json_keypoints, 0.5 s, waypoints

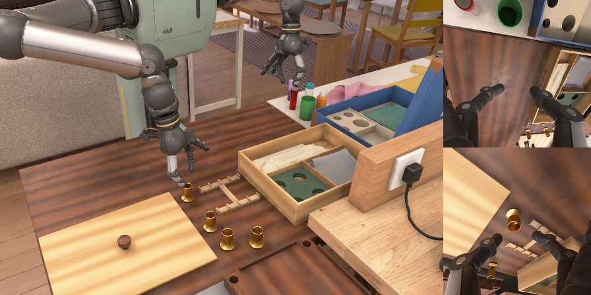R 482 -253 883, 18 15 -97, -53 85 3, 46, tips 0 -33 145, 23 102 129, 0 31 147, -23 103 129. L 395 228 979, 17 -11 -98, 98 -9 18, 40, tips 0 30 145, 23 -102 129, 0 -28 147, -23 -103 129. Base. Camera 1165 -716 1505, -63 54 -55, 65 76 0
{"right": {"points": [460.9, -271.1, 999.5, 499.9, -280.7, 881.7, 464.9, -225.0, 884.0], "thumb": [0.0, -32.6, 144.9], "index": [23.0, 102.5, 129.2], "middle": [0.0, 30.9, 146.6], "ring": [-23.0, 102.9, 128.7]}, "left": {"points": [374.8, 241.6, 1096.8, 424.3, 225.9, 984.6, 365.8, 231.1, 973.9], "thumb": [0.0, 29.6, 145.1], "index": [23.0, -102.3, 129.0], "middle": [0.0, -27.8, 146.5], "ring": [-23.0, -103.1, 128.6]}, "base": [0.0, 0.0, 0.000]}

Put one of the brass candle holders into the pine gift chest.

{"right": {"points": [463.6, -272.9, 961.6, 502.7, -282.6, 843.8, 467.5, -226.6, 846.1], "thumb": [0.0, -32.9, 144.9], "index": [23.0, 102.8, 129.0], "middle": [0.0, 31.1, 146.6], "ring": [-23.0, 103.4, 129.1]}, "left": {"points": [375.0, 241.5, 1096.8, 424.8, 225.7, 984.6, 365.7, 231.0, 973.8], "thumb": [0.0, 29.6, 145.3], "index": [23.0, -102.3, 129.5], "middle": [0.0, -28.1, 146.4], "ring": [-23.0, -103.6, 128.9]}, "base": [0.0, 0.1, 0.001]}
